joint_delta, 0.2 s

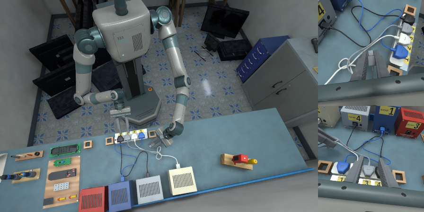R joints 7 30 -34 139 -15 -97 -126, 530 -262 142, 76 -23 -61, -29 -96 0, 42. L joints 51 3 -50 61 -110 73 -38, 682 -134 76, -3 -63 -77, -97 -18 19, 21. Torso joints 823. Base. Camera 860 -199 1150, -36 21 -91, 45 89 3

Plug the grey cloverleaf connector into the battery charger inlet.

R499499504501506503503500 L486498546500522519581479 B500500500
